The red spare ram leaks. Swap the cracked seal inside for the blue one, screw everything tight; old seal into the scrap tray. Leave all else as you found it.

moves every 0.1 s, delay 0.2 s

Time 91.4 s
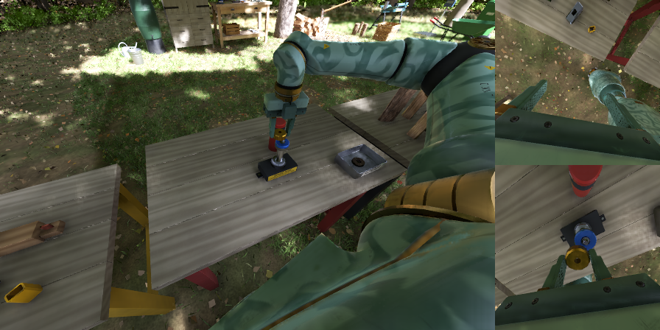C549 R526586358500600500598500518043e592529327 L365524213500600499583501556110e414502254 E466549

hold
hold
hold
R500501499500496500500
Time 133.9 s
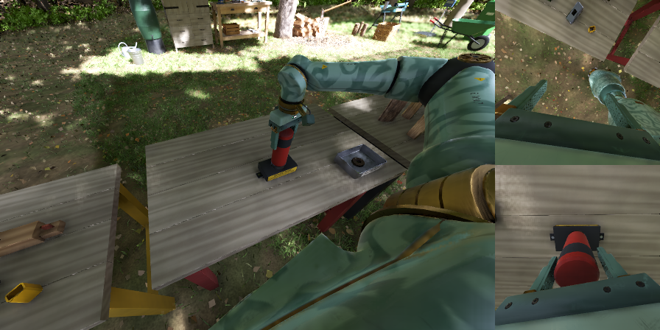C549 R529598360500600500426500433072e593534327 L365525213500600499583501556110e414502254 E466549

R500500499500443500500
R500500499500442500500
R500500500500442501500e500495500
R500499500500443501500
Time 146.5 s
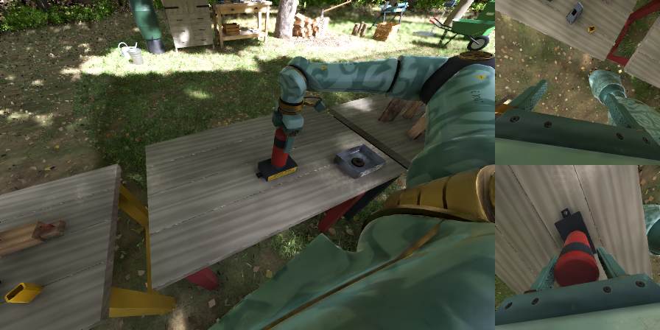C549 R529599360500600500531500405072e593533327 L365525213500600499583501556110e414503254 E466549

R500500500500486500500
hold
hold
hold
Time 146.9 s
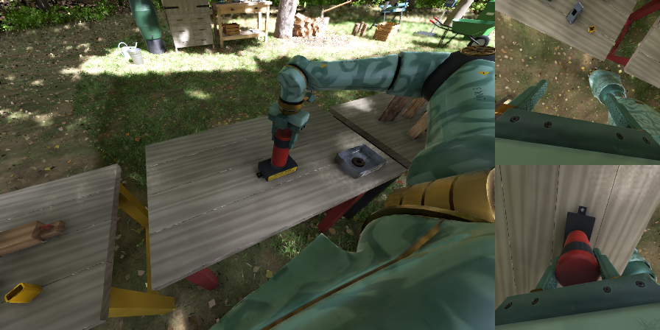C549 R529598360500600500574500433058e593531327 L365524213500600499583501556110e414502254 E466549

R501500499500524500500
R501500499500548500500
R501500499500558500500
R501500499500558500500
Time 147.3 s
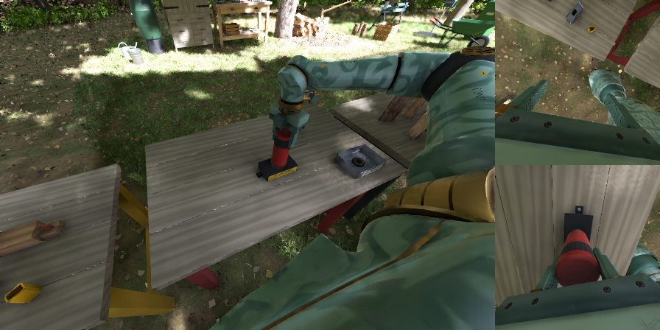C549 R529598360500600500558500418058e593532327 L365524213500600499583501556110e414502254 E466549

R501500499500559499500
R501500499500559499500e500501500
R501500499500559499500
R501500498500559499500
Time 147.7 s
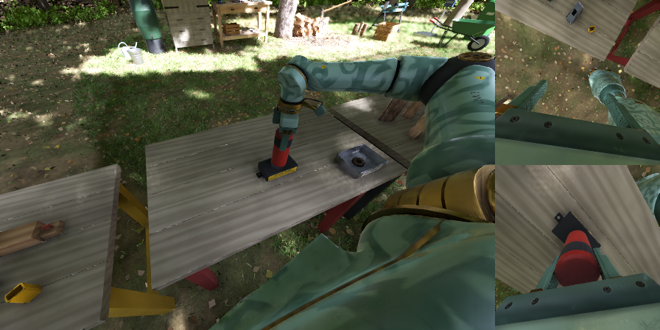C549 R529599360500600500468500405058e593534327 L365525213500600499583501556110e414502254 E466549

R501500498500559499500
R501500498500559499500
R501500498500559499500
R501500498500559499500e499500501
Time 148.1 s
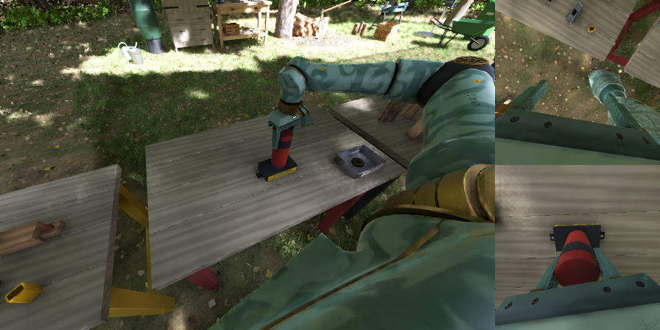C549 R529599360500600500412500452058e593535327 L365525213500600499583501556110e414503254 E466549

R501500498500559499500
R501499498500558499500
R501499498500558499500
R500499498500559499500
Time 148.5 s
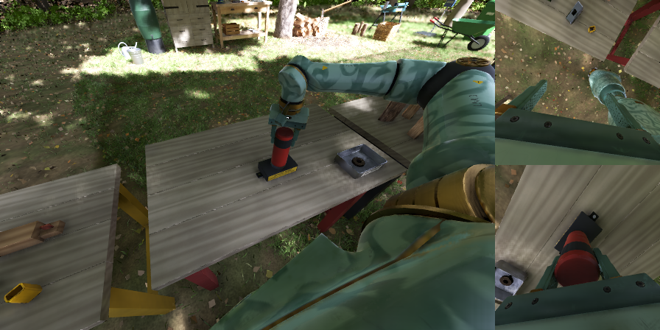C549 R529598360499600500406499534058e593535327 L365524213500600499583501556110e414502254 E466549

R500499498500559499500
R500499498499557499500e500500500
R500499498499547499500
R500499498499537499500
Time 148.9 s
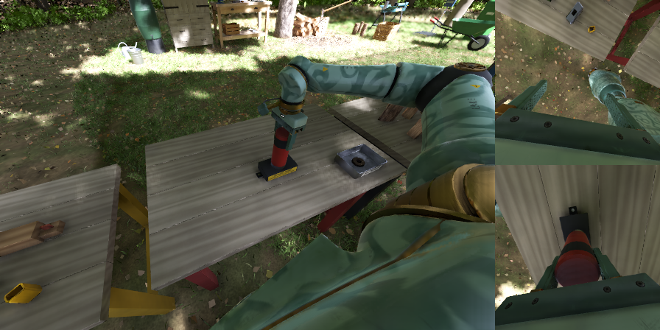C549 R529599360499600501463499593058e594537326 L365524213500600499583501556110e414502254 E466549

R500499498499531499500
R500499498499530499500
R500499498499530500500
R500499499499531500500
